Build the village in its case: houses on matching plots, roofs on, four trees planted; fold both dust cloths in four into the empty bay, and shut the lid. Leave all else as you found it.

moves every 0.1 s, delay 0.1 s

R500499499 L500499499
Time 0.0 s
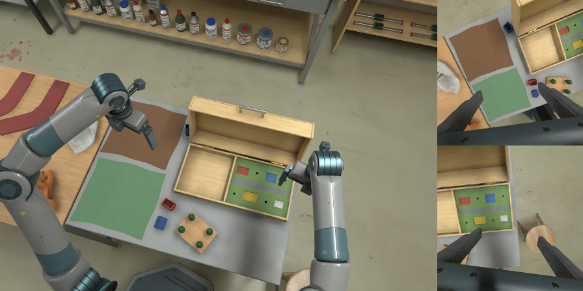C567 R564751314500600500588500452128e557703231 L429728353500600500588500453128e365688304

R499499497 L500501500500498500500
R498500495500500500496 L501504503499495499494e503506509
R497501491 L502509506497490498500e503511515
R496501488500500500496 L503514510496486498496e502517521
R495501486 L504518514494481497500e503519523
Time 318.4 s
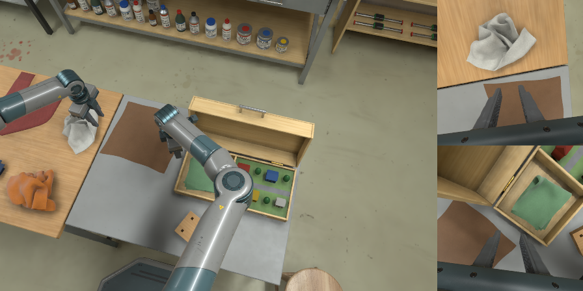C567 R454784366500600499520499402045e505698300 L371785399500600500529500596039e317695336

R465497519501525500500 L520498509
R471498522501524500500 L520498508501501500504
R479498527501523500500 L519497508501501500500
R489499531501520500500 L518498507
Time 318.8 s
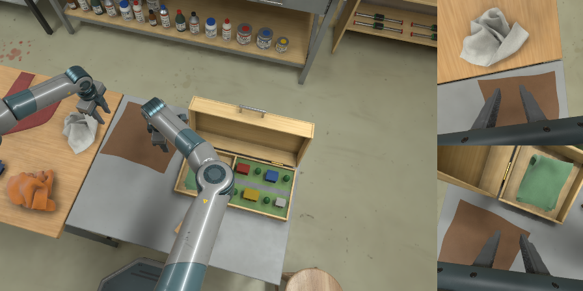C567 R442784373500600500491500400045e489699305 L378785403500600500531500595043e327696338

R498499532501517500500 L516498506
R504500529501513500500 L513498505
R506499524501510500500 L511498503
R505499516501507500500 L507498502
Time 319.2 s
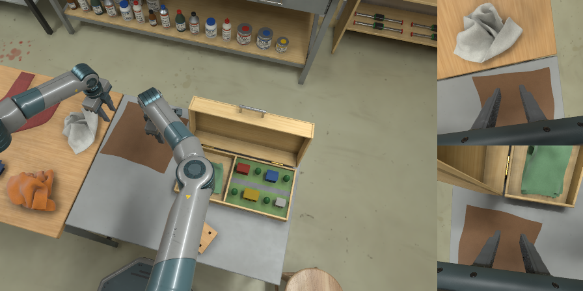C567 R440784383500600500473499404045e477699308 L382785406500600500531500595043e333696339

hold
R502499503 L502498499
hold
hold
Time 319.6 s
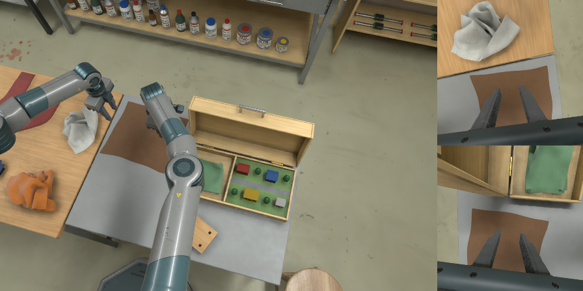C567 R441784387500600500468500405045e473699309 L384785406500600500531500595043e334696339

hold
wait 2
R501498497
R502498496
hold
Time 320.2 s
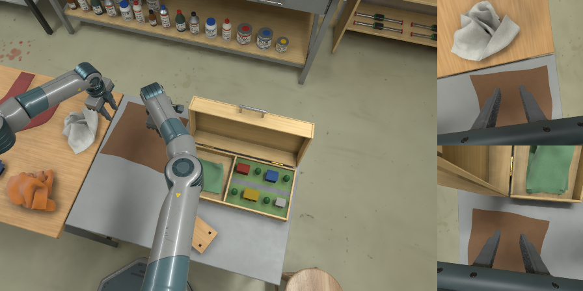C567 R441784387500600500468500405045e474699309 L384785406500600500531500595043e334696339

hold
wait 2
R501500498 L500500498
R501505498e491507501 L500505498e507508500
R501514497e491515501 L500513498e507515500
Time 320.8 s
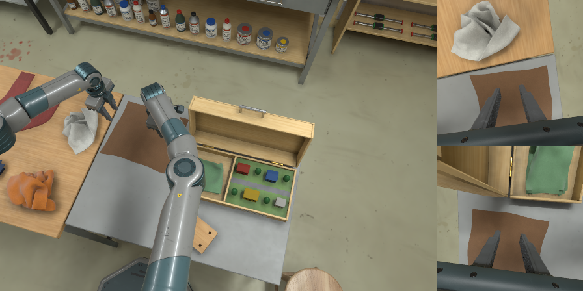C567 R442784387500600500468500405045e474699309 L384785406500600500531500595043e334696339

R500523497e489523501 L501523498e509523500
R500528497e490527501 L501527498e509527500
R501526498e491528501 L501526498e508528500
R501525498e492527501 L500524498e507528500
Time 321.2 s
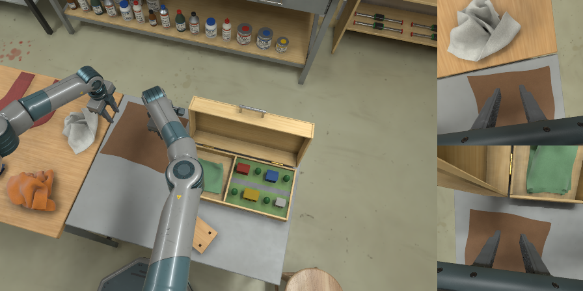C567 R441791387500600500468500405045e473706308 L384792406500600500531500595043e335703339

R501523498e493527501 L500522498e506527500
R501524497e493527501 L500524498e506528500
R501523497e493527501 L500523498e506528501
R501523498e492527501 L501524498e507528500
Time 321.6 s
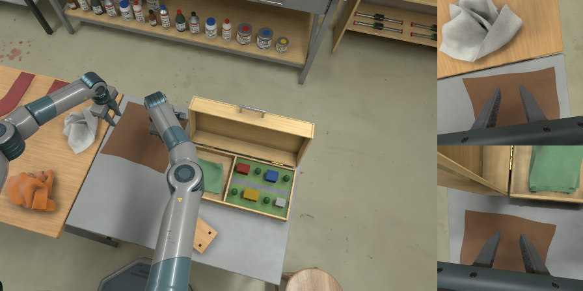C567 R442799387500600500468500405045e473714308 L384799406500600500531500595043e335711339

R501522498e493526501 L501522498e507526500
R501522498e493526501 L501522498e507526500
R500523497e493526501 L500522498e506527501
R501523498e493526501 L500522498e507527500
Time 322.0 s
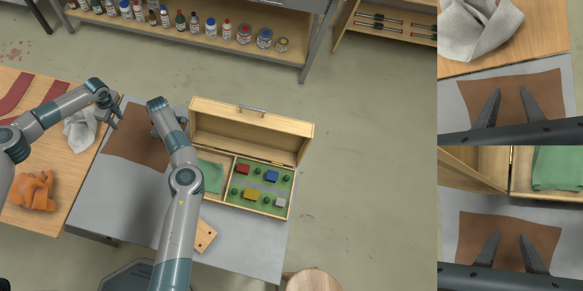C567 R442806387500600500468500405045e473719308 L384806406500600500531500595043e335716339

R501520498e494525501 L500520498e506525501
R501514498e496520501 L500514499e505520501
hold
hold
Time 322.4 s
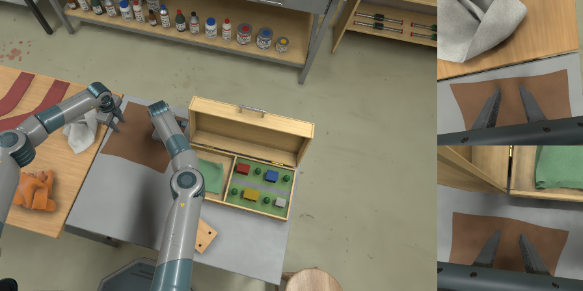C567 R442813387500600500468500405045e474727309 L384813406500600500531500595043e334724339

L501499498
hold
hold
hold
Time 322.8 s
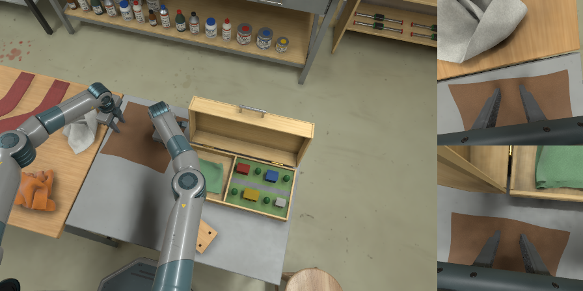C567 R442813387500600500468500405045e474728309 L384813406500600500531500595043e334724339

R500501498 L501501498
R500503498 L500504498
R500506498 L500506498
R501507498 L500507498
R501507498 L501507498
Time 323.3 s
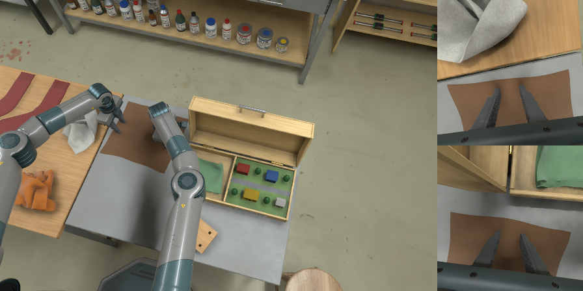C567 R442814387500600500468500405045e473729309 L384815406500600500531500595043e335725339

R501506497 L501506498
R501506497500500500497
R501505498500500500496 L500504499
R501504498
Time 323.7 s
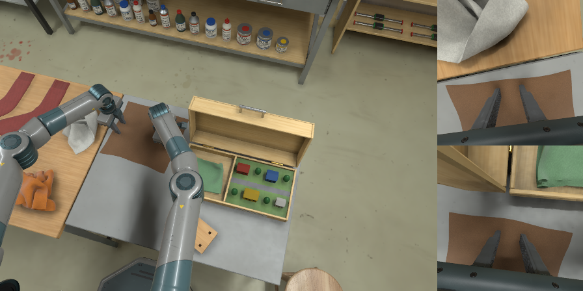C567 R441815386500600500468500405041e472729309 L384815406500600500531500595043e336726339

R501503498500500500496 L500503499500500500493
hold
hold
L500502498
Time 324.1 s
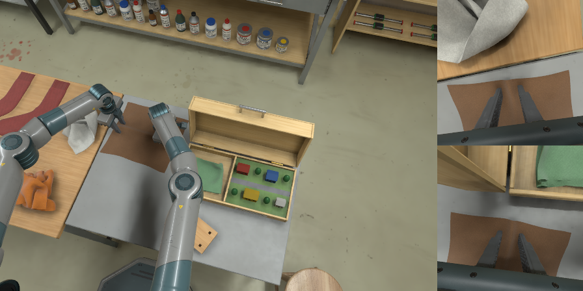C567 R441815386500600500468500405037e472729309 L384815406500600500532500595036e336726339

R501502498500500500493 L500502498500500500494
hold
R501502498500500500494 L500501499500500500494
hold
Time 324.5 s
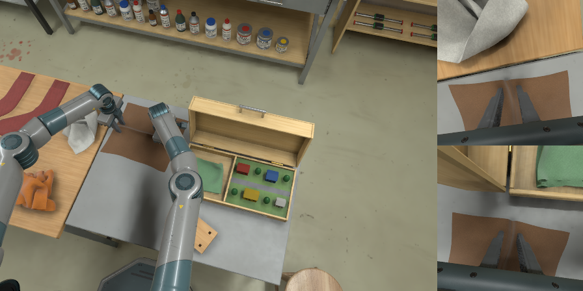C567 R442815387500600500468500405025e472729309 L384815406500600500532500595025e336726339

R501502498500500500493 L500501499500500500494
hold
R501502498500500500495 L500502498500500500493
hold
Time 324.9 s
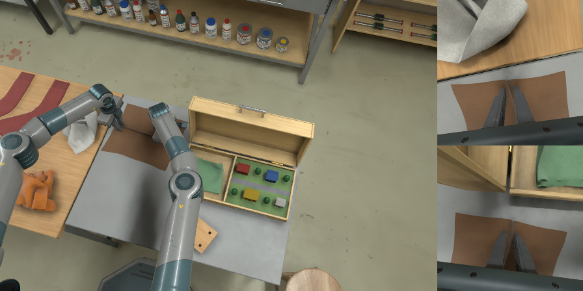C567 R442815387500600500468500405013e472729309 L384815406500600500532500595012e336726339

R501502498500500500495 L500502498500500500496
hold
R501502498500500500495 L500501498500500500495
hold
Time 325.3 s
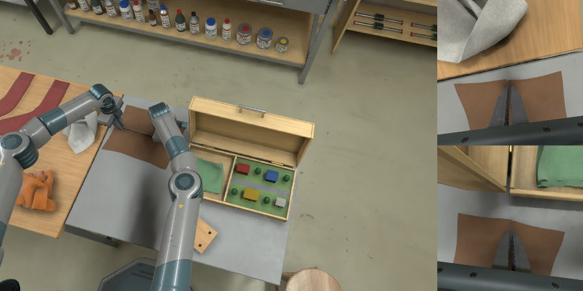C567 R442815387500600500468500405002e471729309 L384815406500600500532500595002e336726339

L500502498
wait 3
R501497497 L500496498
R501490497 L499489498
R501481497 L499479498
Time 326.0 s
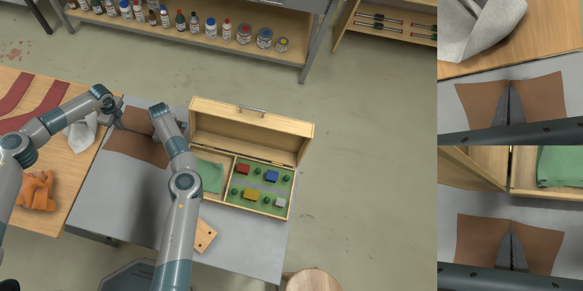C567 R442815387500600500468500405002e472729309 L384815406500600500532500595002e335725339

R501471497 L499469498
R501463496 L500461496
R501459496 L500457496
R501457497 L499455497
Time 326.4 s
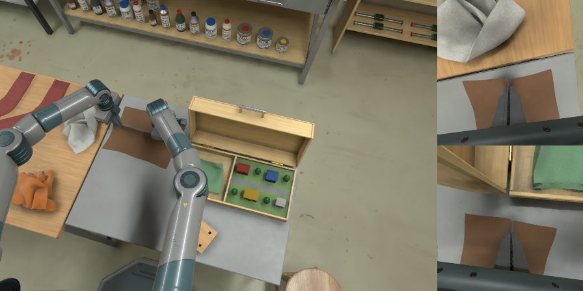C567 R442807386500600500468500405002e476725309 L384807406500600501532499595002e333722339

R501456497500499501500 L499455497
R500456497 L499455497499499500500
R501456496 L499454497
R501456495 L499454495
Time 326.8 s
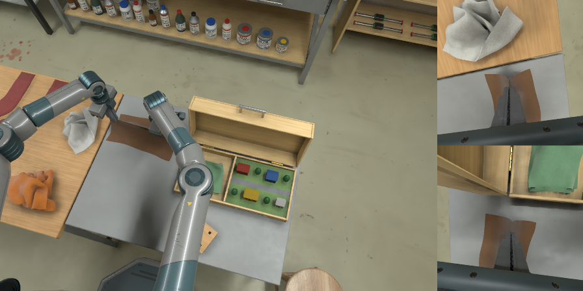C567 R441794386499600500469500405002e480718309 L383793405500600500531500595002e329714340

R501457494 L498455492500499500500
R498463486500498500500 L496464483500498500500
R496471477 L493473474500497500500
R493485468500496500500 L491488465500497500500
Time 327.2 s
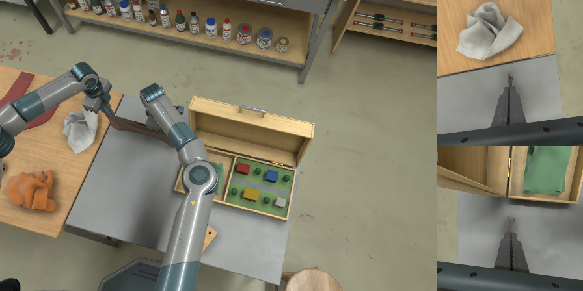C567 R441782384499600501470500405002e483710309 L383781403500600500530500595002e326707339

R492496463500496500500 L490498460500497500500
R491506459499496500500 L489507457499497500500
R491511458499497500500 L488511457499497500500
R490513458 L488512457499497500500
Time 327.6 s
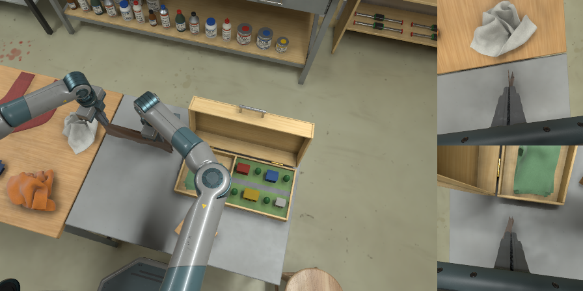C567 R438780372500600501474501403002e494709306 L379780390501600501527499596002e312706336

R490514458499498500500 L488512457
R490513458 L489512456
R490513458 L489512456
R491513458 L489513456
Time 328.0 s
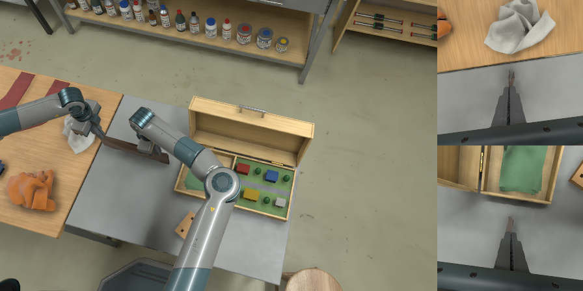C567 R435784361500600501475501403002e499711304 L377783379501600501525499597002e305707334

R491514458 L489514456e479503491
R491517459 L489516457e481506491
R491520461 L489518459e482507491
R491522464 L490522461
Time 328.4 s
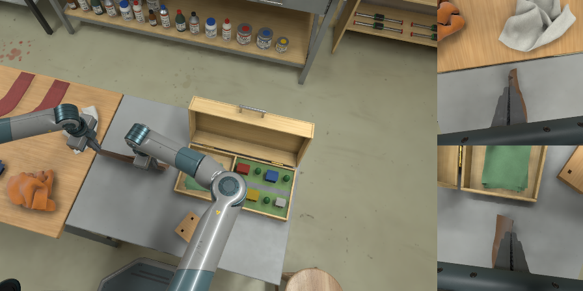C567 R432789348500600501475501403002e504715302 L373788365501600501525499597002e296709329

R491525466 L490526463
R492528467 L491528465
R493529467 L492530465
R493529467 L492530466
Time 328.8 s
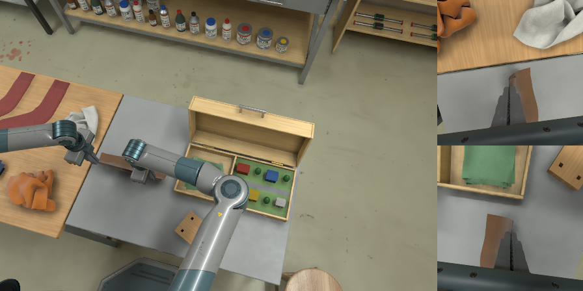C567 R429798338500600500476500403002e506720301 L370796354501600500525500597002e291713326

R493528468 L492530466
R493527469 L492528468
R493525470 L492526469
R494520473 L493521472
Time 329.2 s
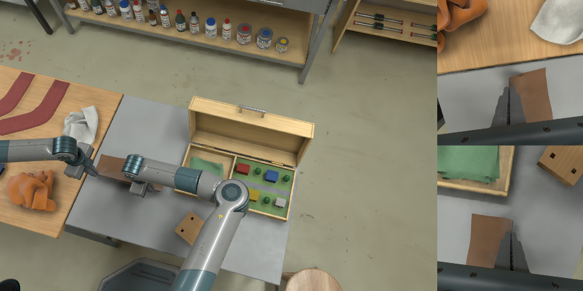C567 R427806329500600501475500403002e506726299 L368806344501600500525500597002e287718324

R495517475 L494517474
R496512480 L495512479
R497509484 L496509484
R498505490 L498505489
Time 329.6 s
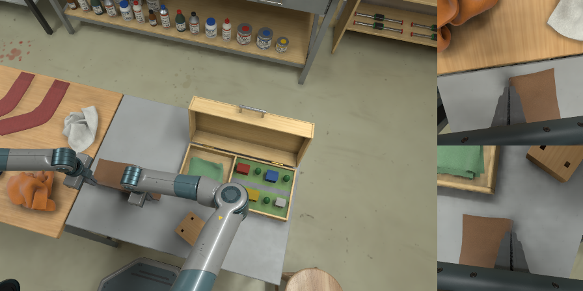C567 R425811322500600500475500403002e506730298 L366811337501600500525500597002e285722322

hold
hold
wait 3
L500499499
L500500500
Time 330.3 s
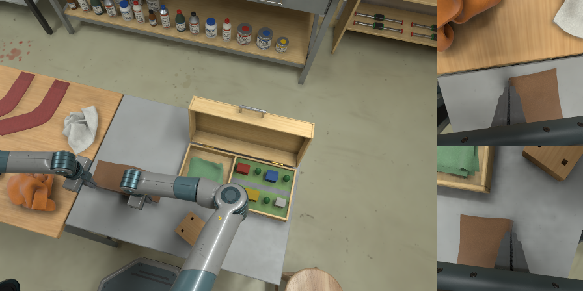C567 R425812321500600500476500403002e506730298 L366811336501600500525500597002e285722321

R501500500
hold
hold
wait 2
R501499498500500500514 L500499499500500501514
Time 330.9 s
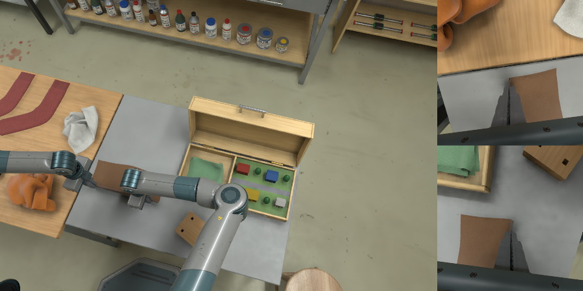C567 R425812321499600500475500403002e506730298 L366812336501600500525500597002e285722321

hold
L501498499
R500499499
R499498496 L501498497
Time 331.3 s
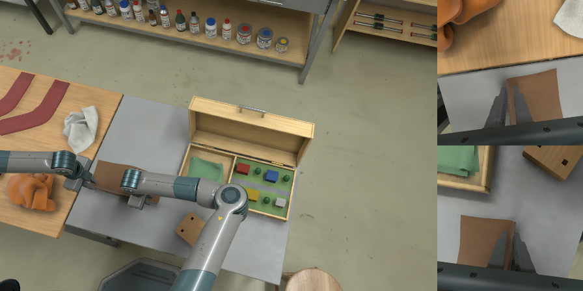C567 R425812321500600500475500403016e506730298 L366812336500600500525500597016e285722322

R498497491 L499498493
R496495483500500500508 L498498488500500500504e497497499
R494491477500499500500 L497497483
R493483478500497499515 L496495481500499501504
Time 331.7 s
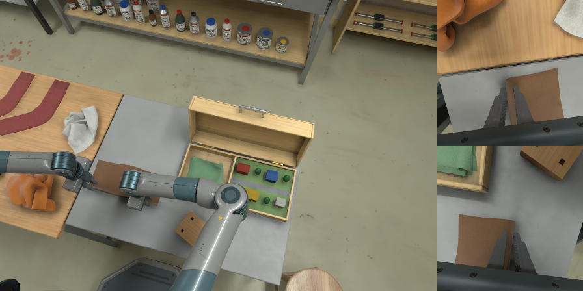C567 R425811319499600500475500403016e506730298 L365811335500600500525500597020e285722321

R492472486500495499500 L494491480
R492466496500492500507 L492485483501499501504
R491466504500487500500 L490480487
R490474509500483500505 L489476492500500500504
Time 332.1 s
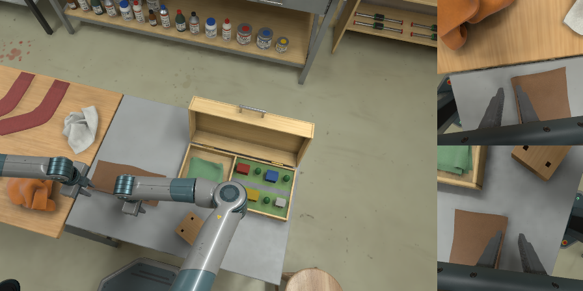C567 R422804315500600500481500402038e505725300 L363809329499600500524500597028e282720320

R489485512500479500500 L488475495
R488494513500477500504 L488475497499500500503
R488500514500476500500 L487475499500500500500
R488502513500476500504 L486476499
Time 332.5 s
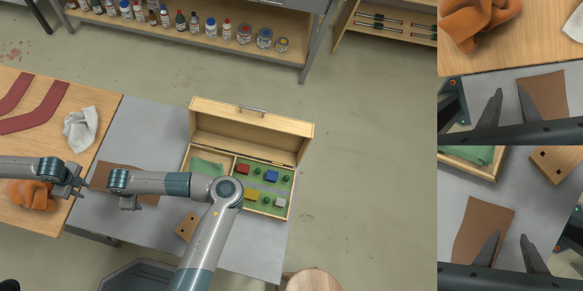C567 R419799318500600500499500400047e502722302 L360802328499600500524500597035e278717318

R488503513500476500500 L483478500
R488503513500476500505 L480481501500500500503
R488504513500475500500 L478484502
R488504514501475500504 L477485503
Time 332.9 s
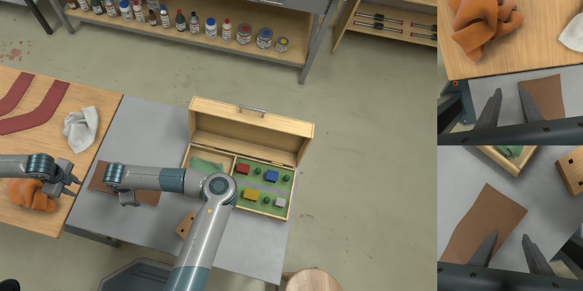C567 R415800322500600500525500403056e497722304 L355796328500600500524500597038e273713314

R488504514501475500500 L476486504
R488504514501476500504 L476486504e483491483
R488504513500476500500 L476487503e484491483
R489504513500476500504 L475487503500500501503e484491483
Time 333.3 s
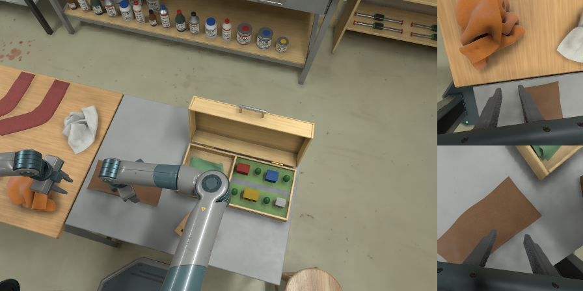C567 R411801327500600500550500413064e492721306 L348791329500600500524500597038e267711308

R488503513500476501500 L476487503
R489504513500476501504 L476487503
R488503513501476501500 L476486504
R488503513501475500505 L476486504
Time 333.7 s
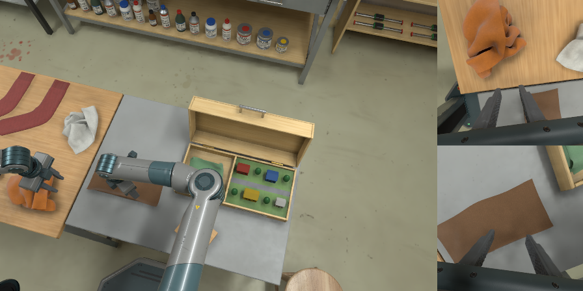C567 R407803331500600500570500429072e488721307 L340788330500600500524500597041e261708302

R488504514501475500500 L476486503
R489504513500476500503 L476487503
R489504513500477500500 L477487503500500500503
R490503511500480500503 L479488503
